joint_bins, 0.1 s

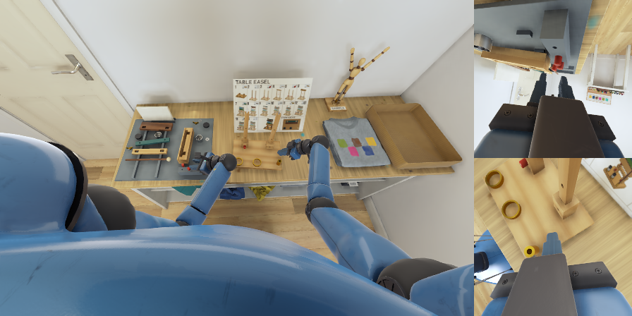R joints 4 24 62 38 -81 -85, 604 -115 796, 14 60 -79, 97 -23 0, 0. L joints -17 -3 97 -55 -101 -86, 421 300 839, 9 81 -58, -99 10 -1, 27. Torso joints 685. Base. Camera 94 14 1593, 47 10 -88, 21 -98 0

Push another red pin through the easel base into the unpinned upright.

128 128 128 128 128 128 1 128 128 127 128 129 128 74 128 128 128 128
